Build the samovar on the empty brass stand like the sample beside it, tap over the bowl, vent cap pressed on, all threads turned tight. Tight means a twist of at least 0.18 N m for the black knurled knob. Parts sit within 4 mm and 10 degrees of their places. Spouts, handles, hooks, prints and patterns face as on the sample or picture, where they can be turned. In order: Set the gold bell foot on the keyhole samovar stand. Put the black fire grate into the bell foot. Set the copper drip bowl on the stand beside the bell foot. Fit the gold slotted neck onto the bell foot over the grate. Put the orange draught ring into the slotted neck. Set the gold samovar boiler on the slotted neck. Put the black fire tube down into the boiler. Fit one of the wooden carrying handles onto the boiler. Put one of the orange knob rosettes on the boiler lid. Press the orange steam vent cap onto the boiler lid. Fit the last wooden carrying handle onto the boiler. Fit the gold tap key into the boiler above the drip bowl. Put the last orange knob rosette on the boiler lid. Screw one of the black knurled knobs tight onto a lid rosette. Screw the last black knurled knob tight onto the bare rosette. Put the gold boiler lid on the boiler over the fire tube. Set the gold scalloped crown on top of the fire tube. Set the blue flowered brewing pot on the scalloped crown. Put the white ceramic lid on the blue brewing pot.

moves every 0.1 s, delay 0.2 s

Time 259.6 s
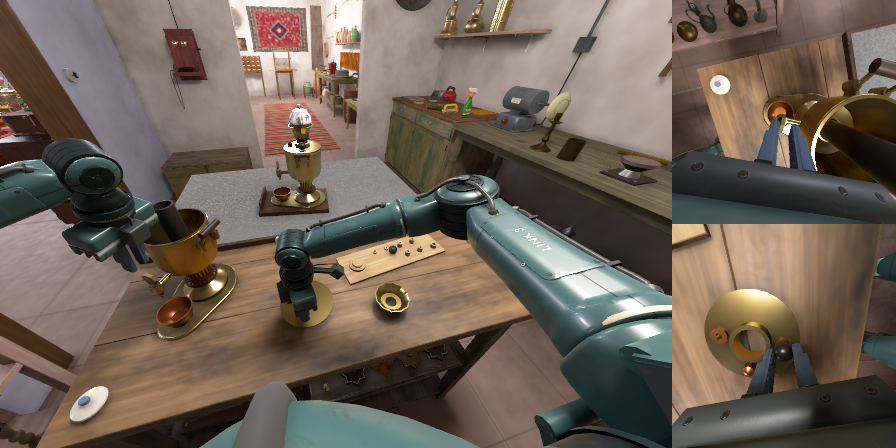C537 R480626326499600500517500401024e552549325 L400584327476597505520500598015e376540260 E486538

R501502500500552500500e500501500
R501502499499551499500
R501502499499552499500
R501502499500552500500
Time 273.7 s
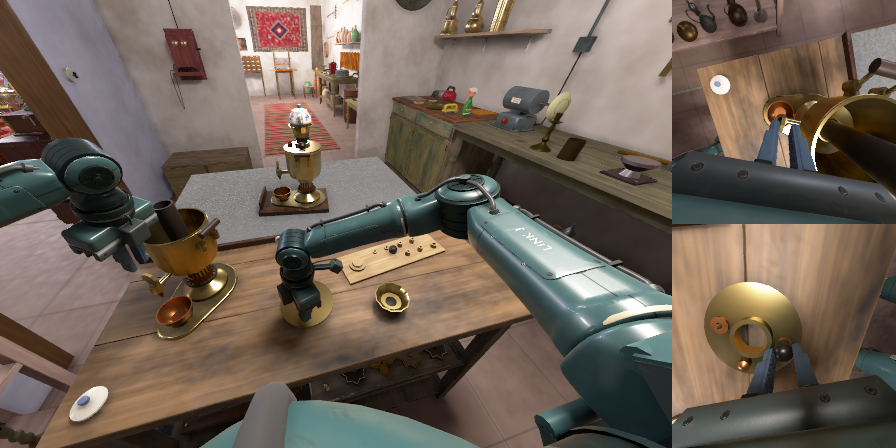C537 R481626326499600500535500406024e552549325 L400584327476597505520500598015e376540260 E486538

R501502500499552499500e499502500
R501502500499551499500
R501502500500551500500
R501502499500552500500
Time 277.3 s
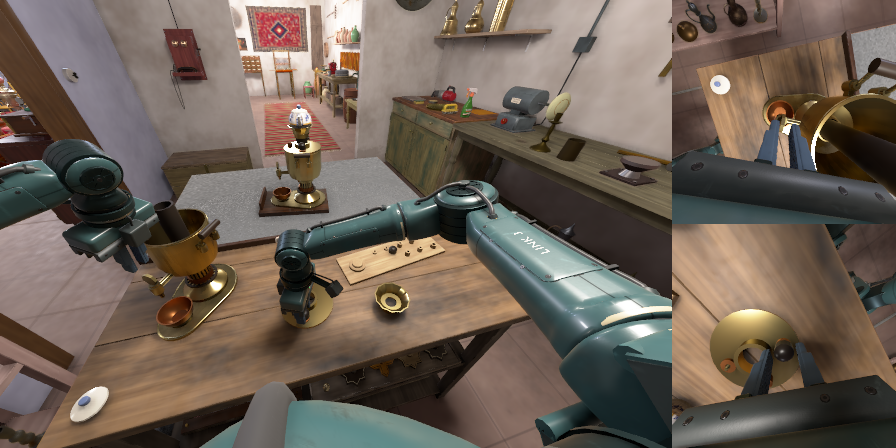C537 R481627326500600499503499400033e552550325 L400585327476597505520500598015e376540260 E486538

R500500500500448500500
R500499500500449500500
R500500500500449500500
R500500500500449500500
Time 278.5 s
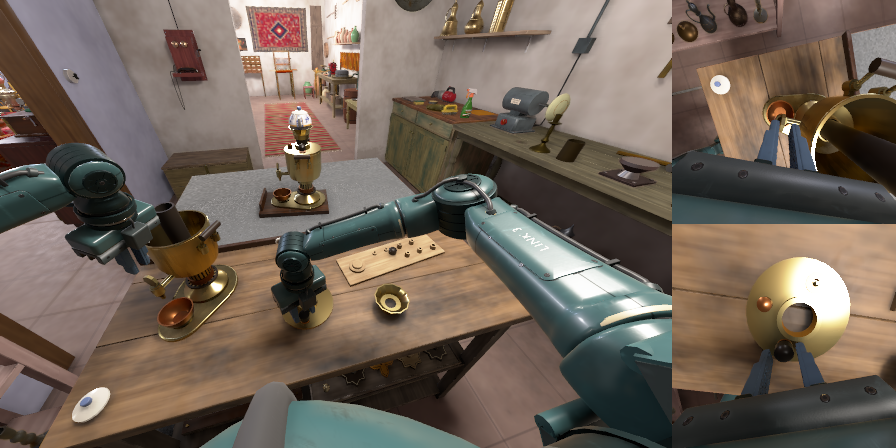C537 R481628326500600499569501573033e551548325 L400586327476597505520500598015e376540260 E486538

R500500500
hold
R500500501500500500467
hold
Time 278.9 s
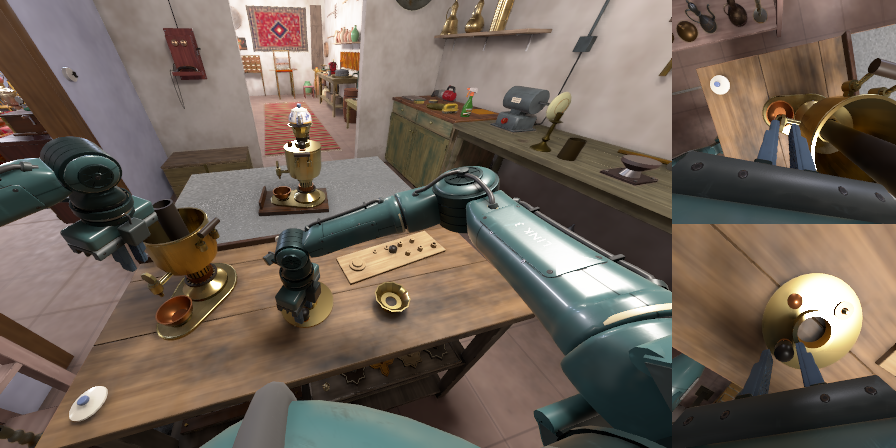C537 R481626326500600499538501592033e550545325 L400584328476597505520500598015e376540260 E486538

hold
hold
R500500500500504500500
R500501500500523500500
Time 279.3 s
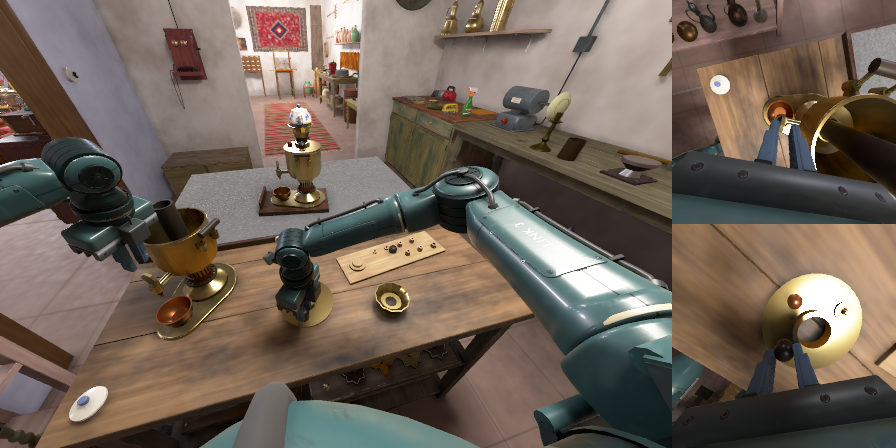C537 R481626326500600499538501592025e550545325 L400584327476597505520500598015e376540260 E486538

R500502500500542500500
R500502500500548500500e501501500
R500502500500547500500
R500502499500547500500
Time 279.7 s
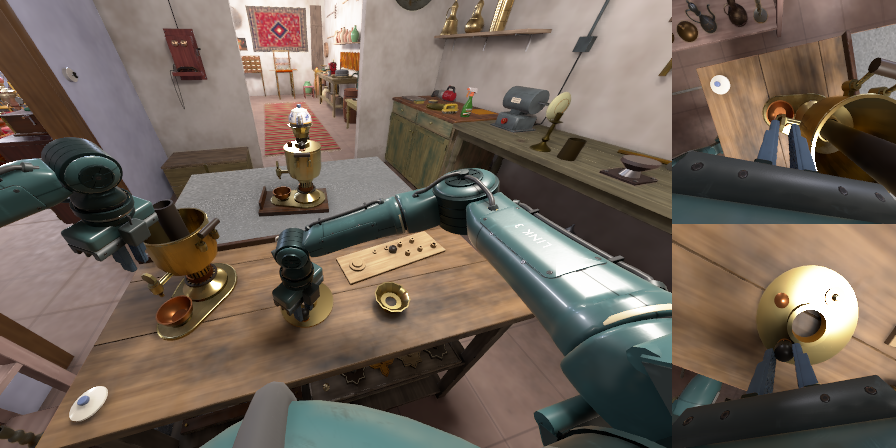C537 R481626326500600499573501568024e551546325 L400584328476597505520500598015e376540261 E486538

R500502499500547500500
R500502499500547499500e499503499
R500502499500546499500
R500502500500546499500e498500500
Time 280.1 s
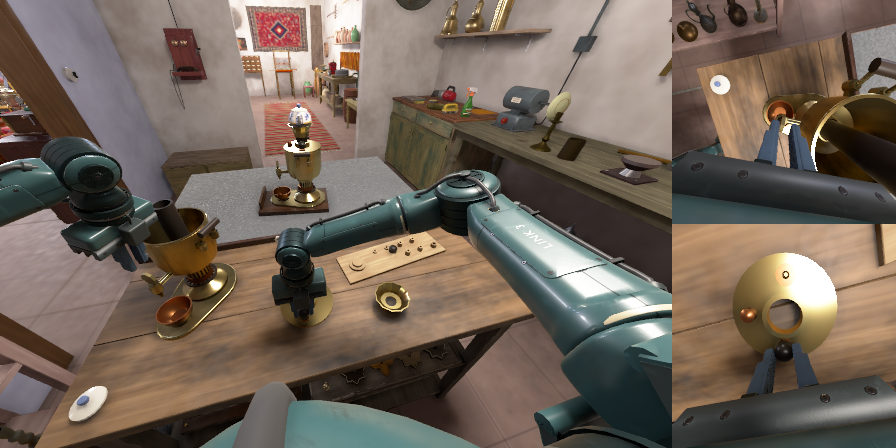C537 R481626326499600499600501504024e551547325 L400584327476597505520500598015e376539260 E486538

R500502500500546499500
R500502500500546499500
R500502500500546500500
R500502500500546500500e499502500
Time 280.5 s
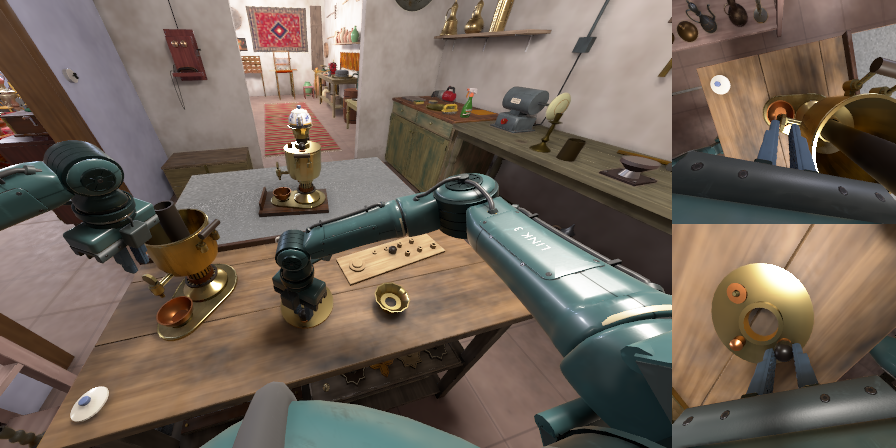C537 R481627326499600500579500438024e551548325 L400585327476597505520500598015e376540260 E486538

R500502500499546499500
R500503500499546499500
R500504500500545500500
R500504500500544500500
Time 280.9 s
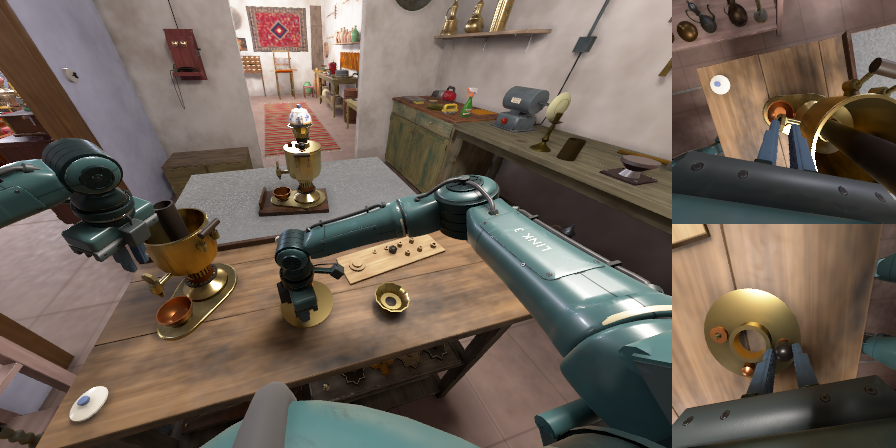C537 R481627326500600499520499402024e552549325 L400584328476597505520500598015e376540261 E486538

R501505500500543500500e501505499
R501506500500544500500e500504499
R501507500500544499500e500505499
R501508500500544499500e501507499
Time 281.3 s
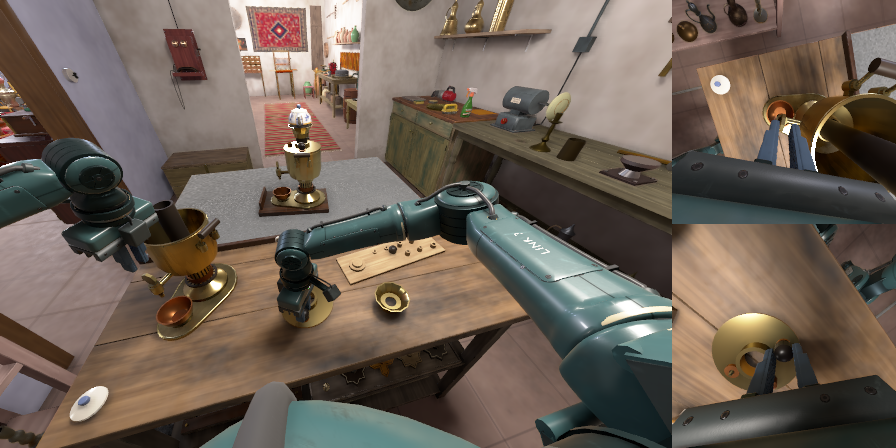C537 R481627326499600500455499411024e552552325 L400585328476597505520500598015e376540261 E486538

R501508500500544500500e500507499
R501509500499544500500e500507499
R501510500499543500500
R501510500500538499500
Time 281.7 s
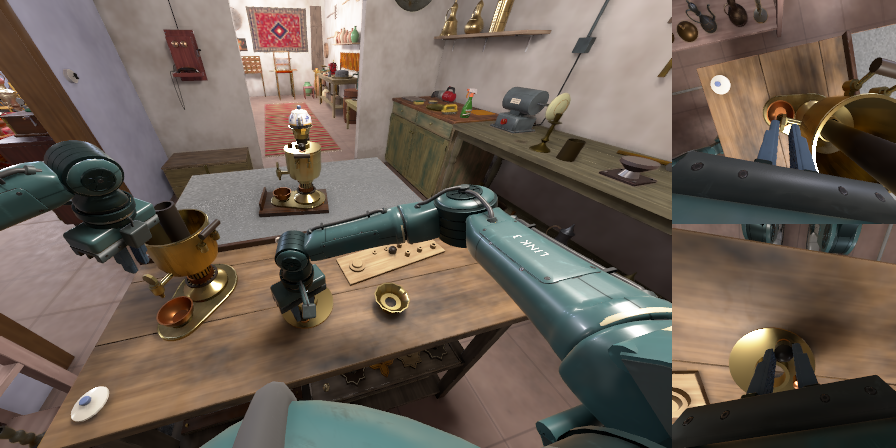C537 R480627326499600500410499457024e552553325 L400585328475597505520500598015e376540261 E486538

R501509500500532499500
R501509500499529500500
R501508500499527500500 L500500501
R501508499499517500500e501504499
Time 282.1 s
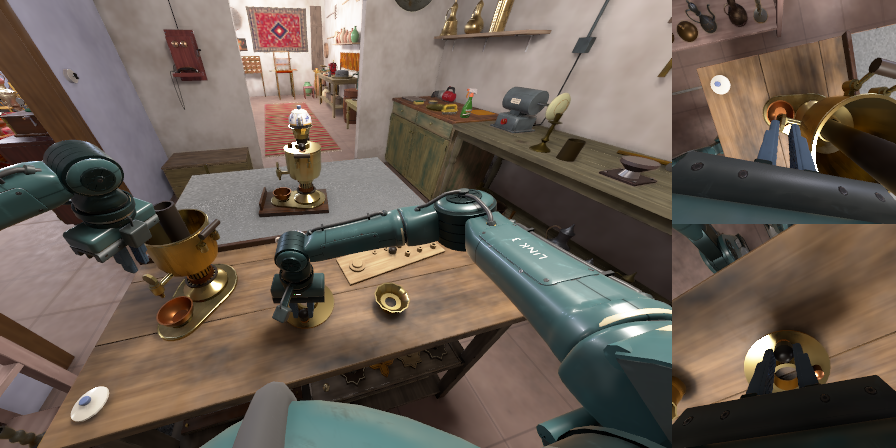C537 R480628326500600500400500509025e553555324 L400585328476597505520500598015e376540261 E486538

Re499501500
hold
hold
R501504499
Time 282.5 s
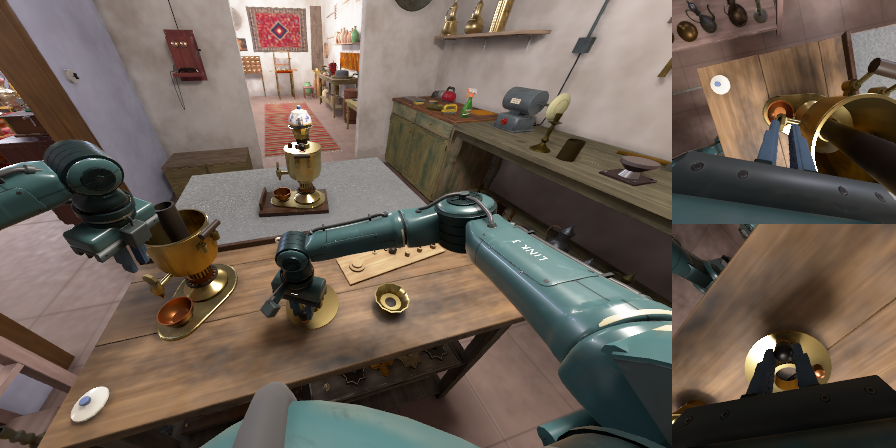C537 R480628326499600499404499529025e553555325 L400585328475597505520500598015e376540261 E486538

R501500499500501499511
R501499499
R501497499
R500492500
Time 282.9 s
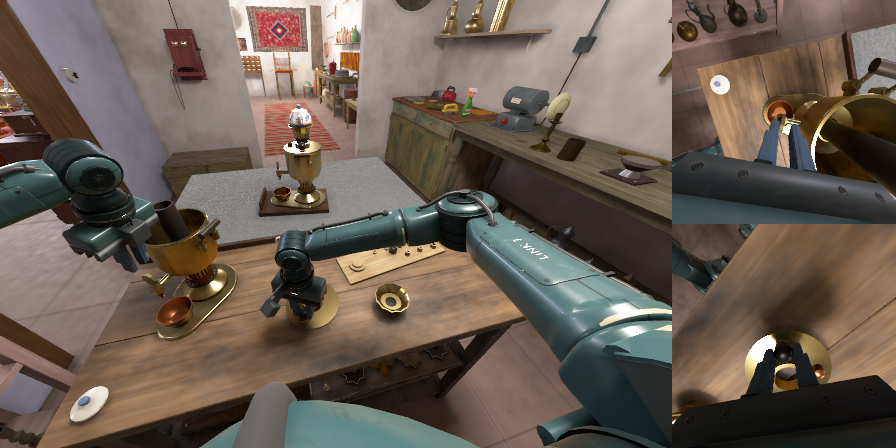C537 R481627326500600500405500530030e553554324 L400585328476597505520500598015e376540260 E486538

R500488501
R503483503500502500500
R508480507500505500500
R519482516500510500500
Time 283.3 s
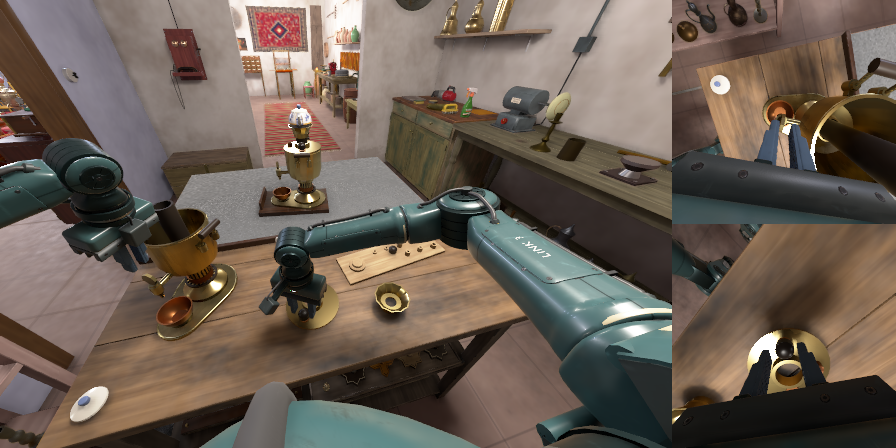C537 R481623326500600500405500530036e554552325 L400585328476597505520500598015e376540260 E486538

R529486525500515500500
R534492530500517500500e530492498
R536496532500518500506e531494496
R537499533500518500500e528498495
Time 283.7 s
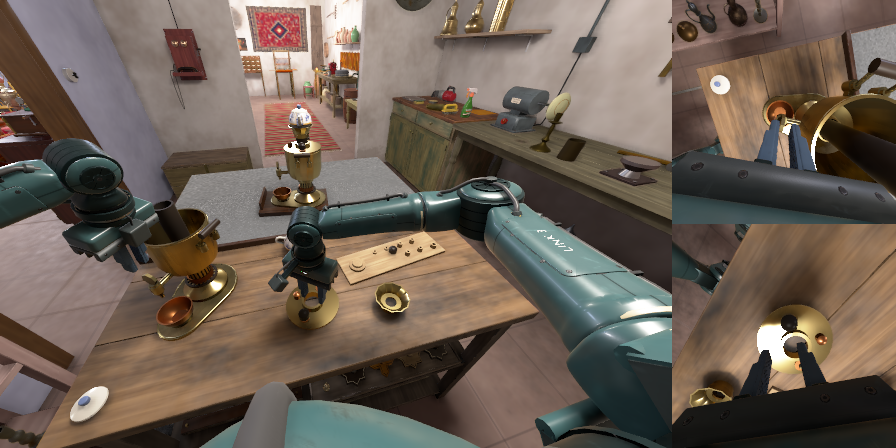C537 R490616334499600500411500546036e565548324 L400585328476597505520500598015e376540260 E486538

R538502533500518500500e527498494
R537503532500518500500
R537502533500518500500
R537503533500518500500
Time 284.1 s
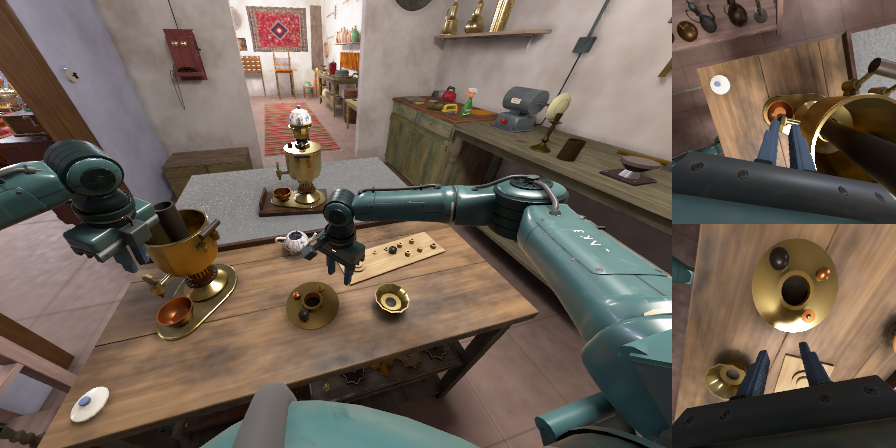C537 R507616349499600500428499569042e577547322 L400585327476597505520500598015e376540260 E486538

R538504532500518499500
R537504532500518499500
R537503533501518500500e508500497
R537503533501518500500e505499498
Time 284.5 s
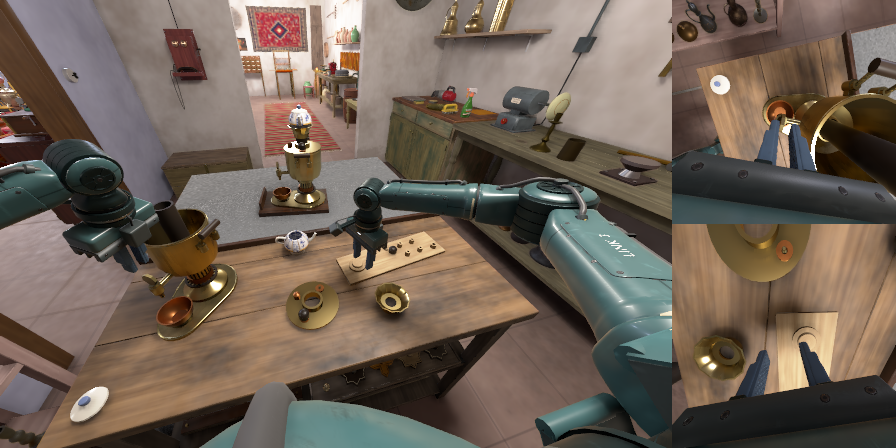C537 R523617363499600499450500586042e583549319 L400585328476597505520500598015e376540260 E486538

R537503532500518500500e501500500
R532502528500516500500
R527500525501514499500
R519500517501509499500
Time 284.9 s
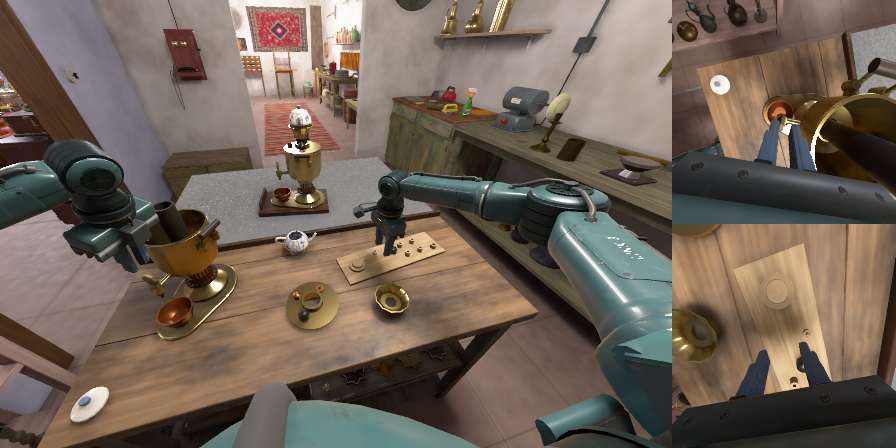C537 R540618377498600500475500597042e584548319 L400585328476597505520500598015e376540260 E486538

R512500510500505500500
R506500505500503500500
hold
hold
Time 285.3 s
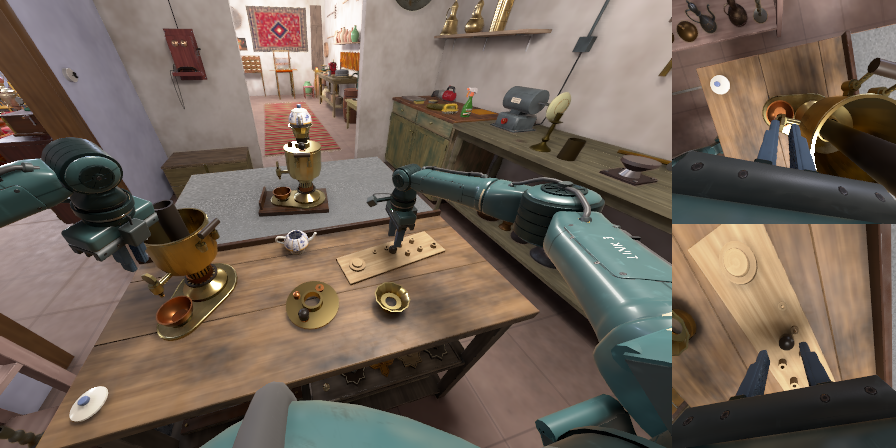C537 R547618384498600500488500599042e583549320 L400584328476597505520500598015e376540260 E486538

hold
hold
R500505500
R501512501
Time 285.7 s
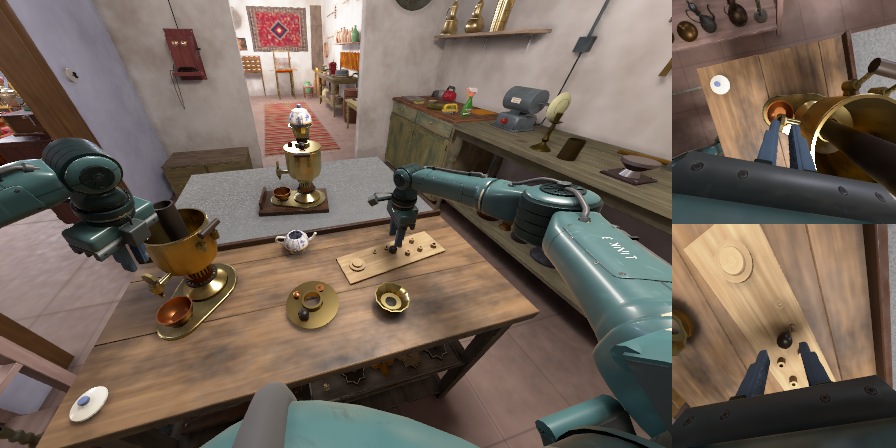C537 R547618384499600500488500599042e583549320 L400584328476597505520500598015e376540261 E486538

R501519501
R500523500501500500500
R500520500
R500514500
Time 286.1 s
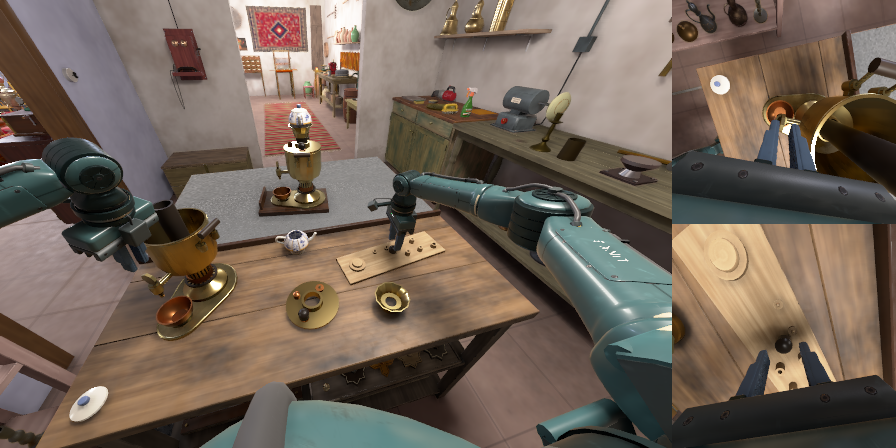C537 R547626385499600501489499599042e581553320 L400584328476597505520500598015e376540260 E486538

R500507500
hold
hold
R500500500500500500460
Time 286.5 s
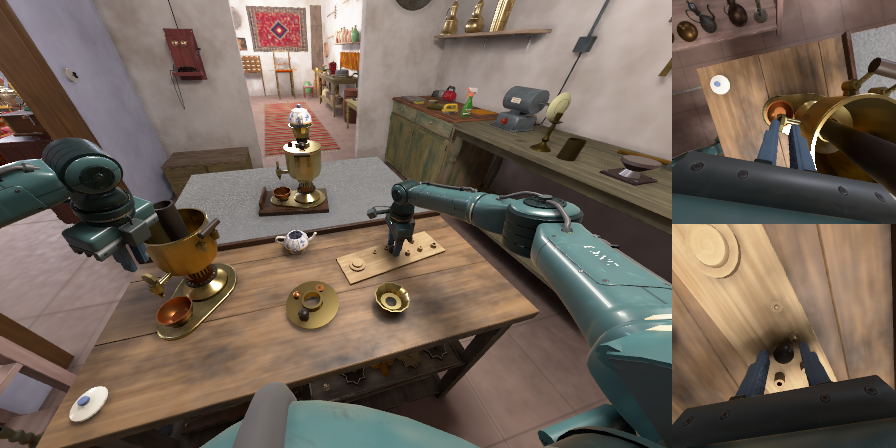C537 R547629385499600501489499599042e580555320 L400584328476597505520500598015e376540261 E486538

R500500500500500500460
R500500500500500500461
hold
hold
hold
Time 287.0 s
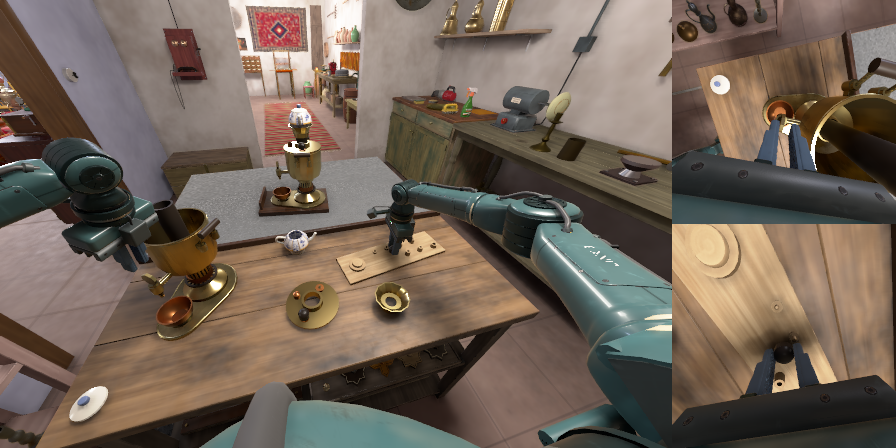C537 R547629385499600501489499599025e580555320 L400584328476597505520500598015e376540261 E486538

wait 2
R500494500
R500489500500499500500
R500484500500497500500
R498483499500493500500
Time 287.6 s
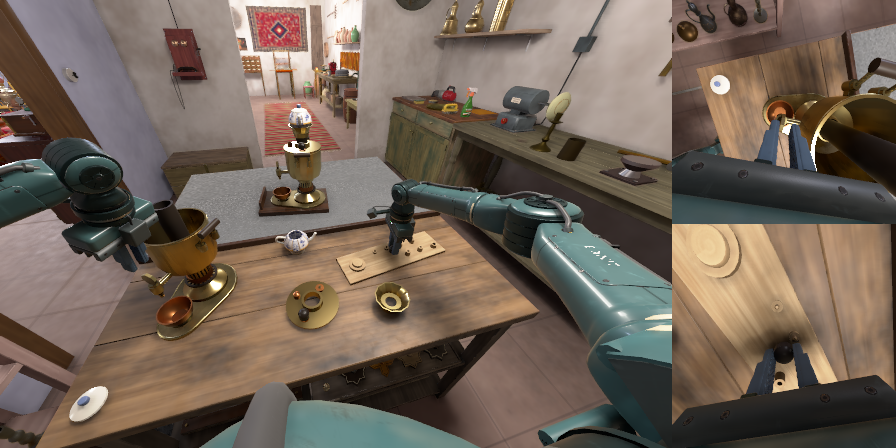C537 R547628384499600501488499599025e581554319 L400584328476597505520500598015e376540260 E486538

R495485497500485500500e502489502
R492489495500477500500
R490490494500472500500
R488491493499470500500
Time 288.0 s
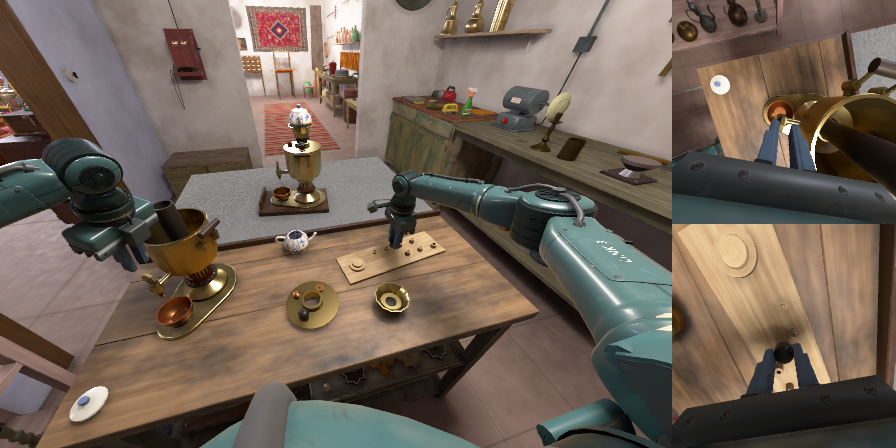C537 R546621384499600501471499596025e583550319 L400584328476597505520500598015e376540261 E486538

R487492492499470500500
R487494492500469500500
R487495492500469500500
R487495492500470500500e499495501
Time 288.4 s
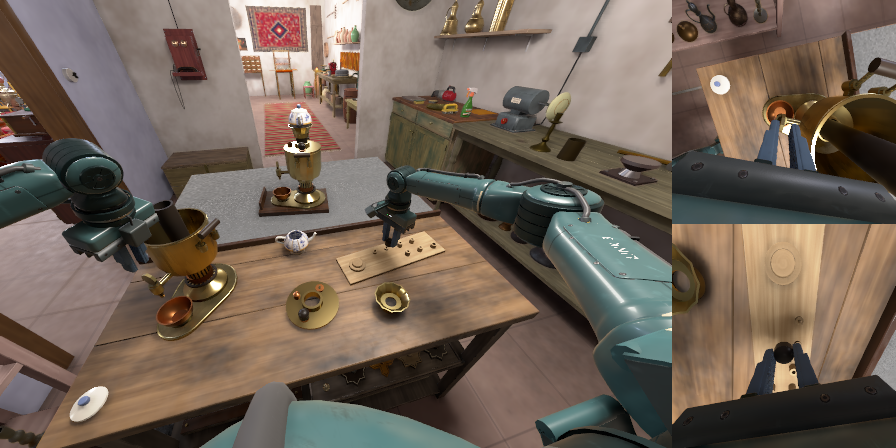C537 R541618380499600501432499573025e583549319 L400585328476597505520500598015e376540260 E486538

R486495491500470500500e500494500
R486496491500469500500e498497501
R486496491500469500500
R486497491499470500500
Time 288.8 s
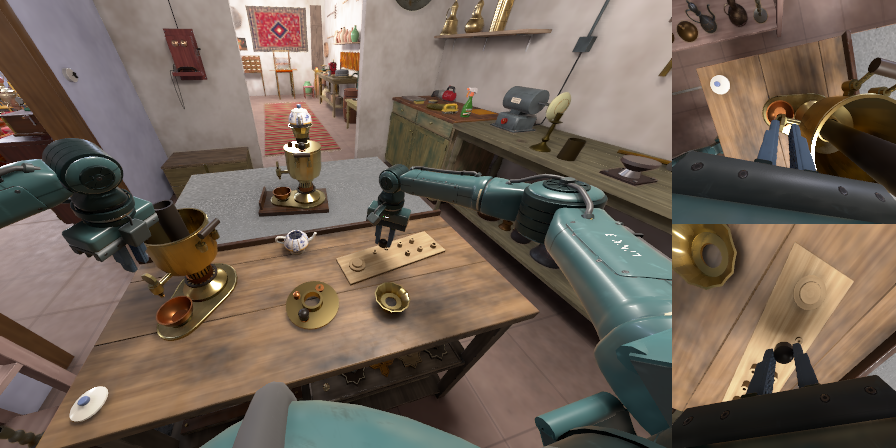C537 R535615376499600501406499534025e583547320 L400584328476597505520500598015e376539261 E486538

R487497492499470500500
R486497492500469500500
R486498491500469500500
R486498491500470500500e497496501
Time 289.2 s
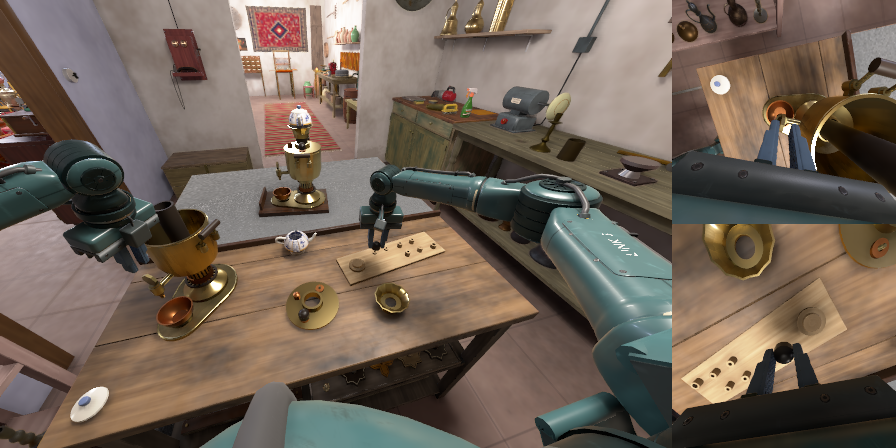C537 R529614373499600500401499488025e581547320 L400585328476597505520500598015e376540260 E486538

R486498491500470500500e495495502
R486498491500469500500
R486499491500469500500
R486499491500470500500
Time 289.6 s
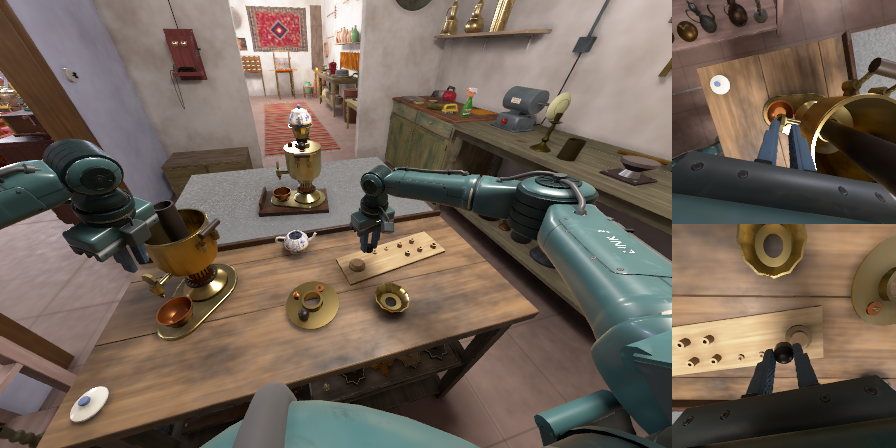C537 R523614369499600500417499444025e579547321 L400585328476597505520500598015e376540260 E486538

R486499492500470500500
R486499492500469500500
R486499491500469500500
R486500491500470500500e492497503
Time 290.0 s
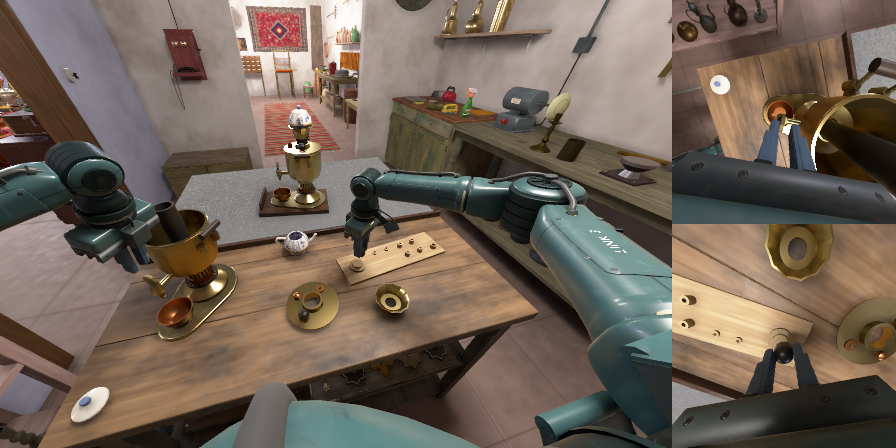C537 R516613365499600500452500412025e577547322 L400585328476597505520500598015e376540260 E486538

R486500491500470500500
R486500491500469500500
R486500492500469500500
R486501491499470500500
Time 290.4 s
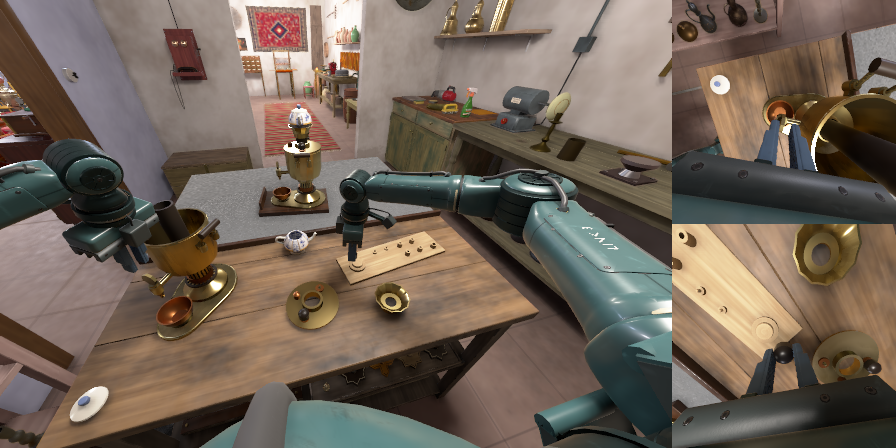C537 R510612361499600500497500400025e573546323 L400585328476597505520500598015e376540260 E486538

R486501491500470500500
R486501491500469500500e491498502
R486502492500469500500e490497502
R486502492500470500500
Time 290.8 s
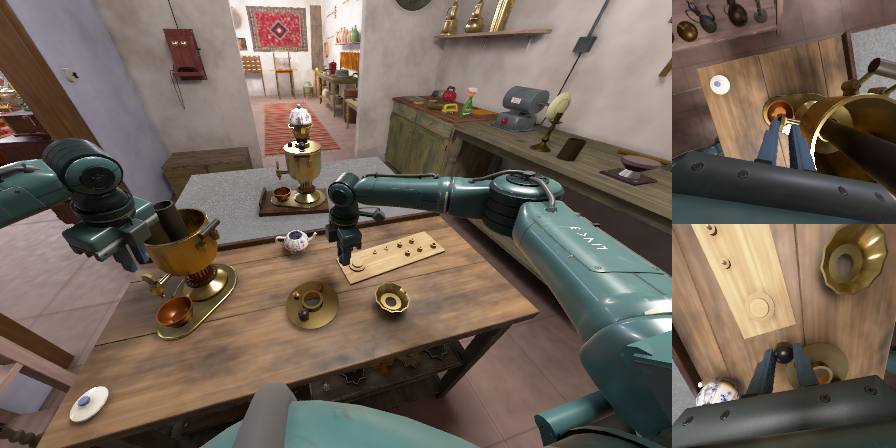C537 R504613357499600500543500410025e569546324 L400585328476597505520500598015e376540260 E486538

R487503491500470501500
R486503491500469501500
R486504492500469500500
R487505492500470500500
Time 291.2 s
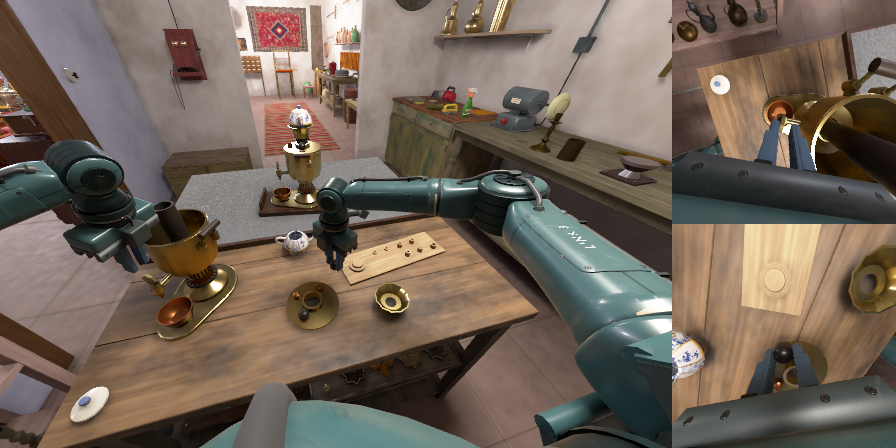C537 R498614353499600500579501439025e566547324 L400585328476597505520500598015e376540260 E486538

R488507492500470500500
R488507492500470500500e489501501
R490508494500473500500e490500501
R492507496500478500500
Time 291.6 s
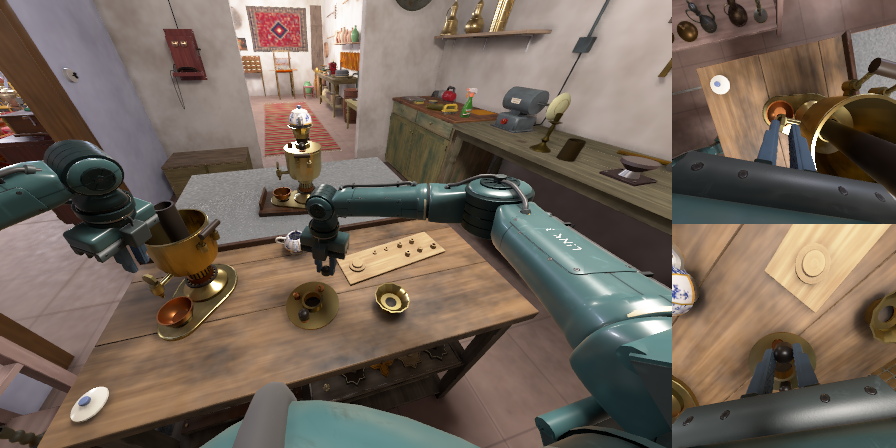C537 R492617349499600500598501482025e561549325 L400585328475597505520500598015e376540260 E486538

R495506497500484500500
R498504498500490501500
R499502499
R500500500500499500500
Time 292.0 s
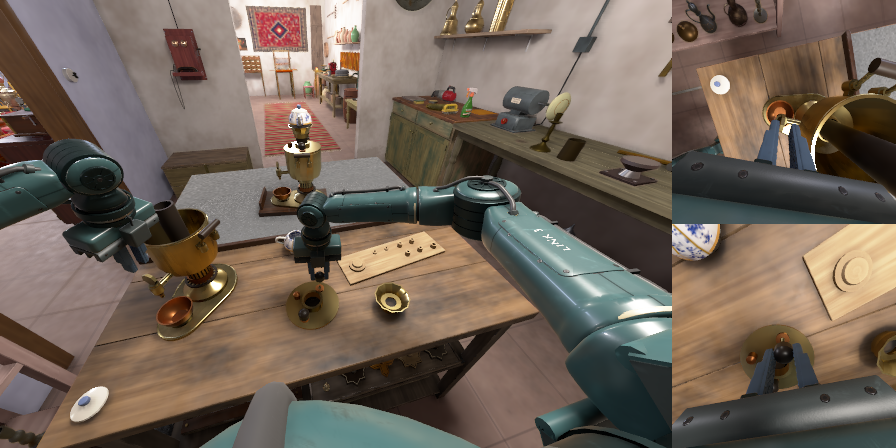C537 R489620348500600500599500512025e559549325 L400585328476597505520500598015e376540260 E486538

R500500500
hold
hold
hold
hold
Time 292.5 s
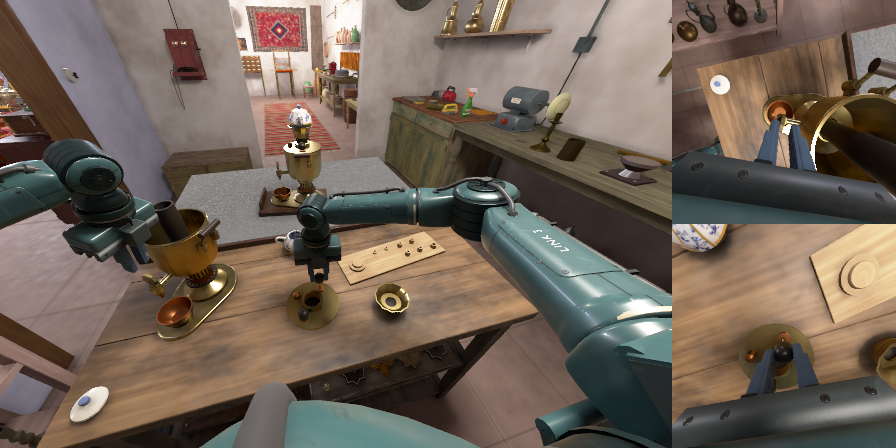C537 R489620348499600500599501514025e559550325 L400585328476597505520500598015e376540260 E486538

R500503500
R500506501
R500509501
R500511500
R500511500
R499509500
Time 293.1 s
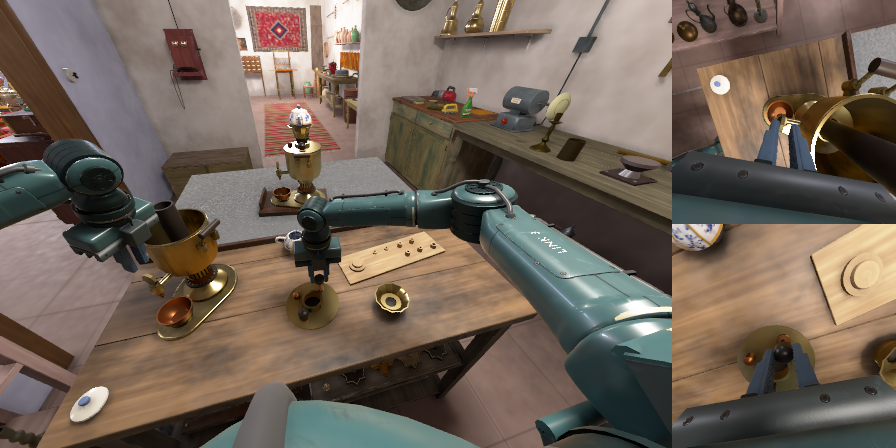C537 R489623348499600500599501514025e558552325 L400585328476597505520500598015e376540260 E486538

R499507500
R500505500
R500505500
hold
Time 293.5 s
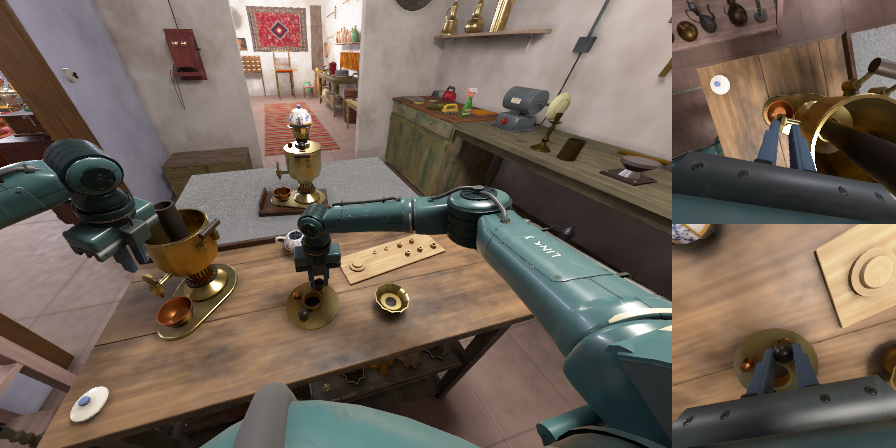C537 R489626348499600500599501514025e557553325 L400585328476597505520500598015e376540261 E486538

hold
R500505500500511500500
R500506500500523500500
R500506500500528500500e501502499
R500503500500530500500
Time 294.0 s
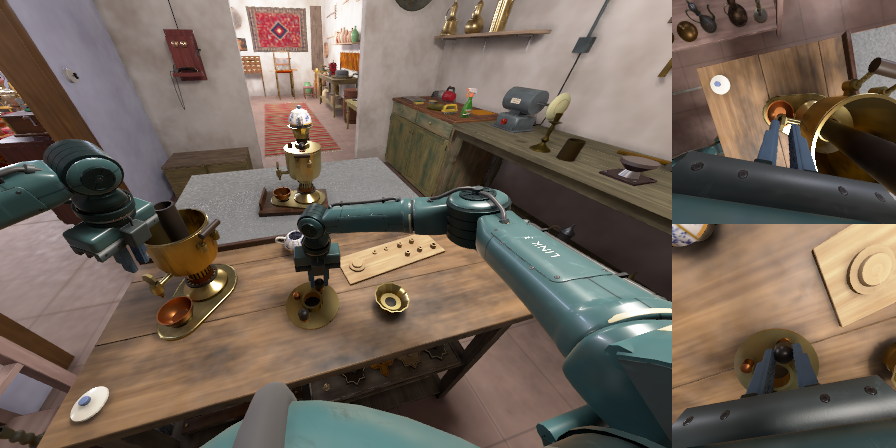C537 R489627348499600500600501503025e557554324 L400585328476597505520500598015e376540261 E486538

R501503500500538500500
R501503500500547500500e500502500
R501503500500551500500
R501503500500552500500
